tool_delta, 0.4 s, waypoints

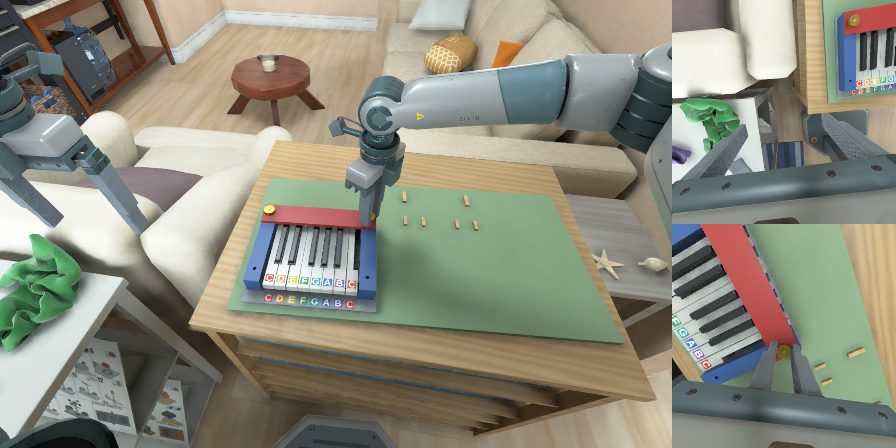R 75 506 444, 0 100 0, 63 0 78, 23. L -365 351 298, 0 100 0, 100 0 -9, 128. Base. Camera 587, 0 77 64, 100 0 0

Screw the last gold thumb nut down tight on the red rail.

R501500500500500606493 L500500500500500500500 B500500500
